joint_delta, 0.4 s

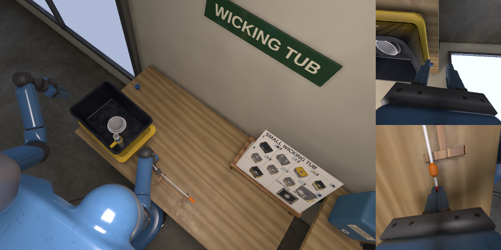R joints -15 -7 86 -4 -83 -50, 361 -161 730, -4 -9 -99, -91 42 0, 5. L joints 27 20 99 23 -105 -53, 564 367 1004, 35 -24 -91, 57 82 0, 40. Torso joints 750. Base. Camera 104 -353 2045, 40 4 -91, 24 -97 6

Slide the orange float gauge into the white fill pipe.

R502453691500400488495 B500500500
